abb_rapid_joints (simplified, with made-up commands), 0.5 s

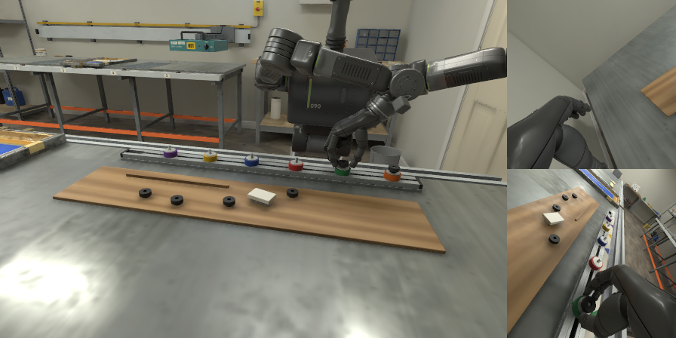R joints 123 -11 -105 72 -72 115 -8, 472 43 45, 0 0 -100, -7 -100 0, 27, tips 15 25 124, 24 68 126, 6 67 125, -11 43 56, -22 42 51. L joints 137 60 -71 85 87 -105 25, 504 383 332, 0 -1 -100, -100 0 0, 96, tips 15 12 123, 21 -106 124, 4 -106 125, -13 -107 122, -28 -104 102. Torso joints 133. Base. Camera 1186 -51 337, -89 -17 -42, -20 98 2
T_ROB_R: MoveAbsJ [122.7,-10.8,-105.3,72.2,-71.6,115.0,-8.4], v10, fine, tool0;
T_ROB_R: g_MoveTo 27.5;
T_ROB_R: Set_thumb [15.4,25.1,124.5];
T_ROB_R: Set_index [24.4,68.1,125.6];
T_ROB_R: Set_middle [5.9,67.0,125.0];
T_ROB_R: Set_ring [-10.6,42.7,56.1];
T_ROB_R: Set_little [-22.1,41.6,51.0];
T_ROB_L: MoveAbsJ [137.1,60.2,-70.8,85.5,86.7,-105.5,24.6], v10, fine, tool0;
T_ROB_L: g_MoveTo 96.0;
T_ROB_L: Set_thumb [15.1,12.0,123.1];
T_ROB_L: Set_index [21.1,-105.7,124.2];
T_ROB_L: Set_middle [4.0,-106.2,125.3];
T_ROB_L: Set_ring [-12.5,-106.9,121.5];
T_ROB_L: Set_little [-28.1,-104.4,102.2];
Set_torso [132.9];
Set_base [0.0,0.0,0.0];

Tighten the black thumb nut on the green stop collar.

T_ROB_R: MoveAbsJ [125.1,1.0,-102.3,101.9,-99.2,98.9,-48.7], v300, fine, tool0;
T_ROB_R: g_MoveTo 31.0;
T_ROB_R: Set_thumb [15.5,23.4,124.4];
T_ROB_R: Set_index [23.4,69.6,125.6];
T_ROB_R: Set_middle [5.8,68.6,125.0];
T_ROB_R: Set_ring [-9.9,40.8,63.8];
T_ROB_R: Set_little [-21.6,40.1,56.3];
T_ROB_L: MoveAbsJ [136.7,60.5,-70.9,85.8,86.7,-105.1,24.7], v10, fine, tool0;
Set_torso [135.2];
Set_base [-0.1,0.1,0.0];
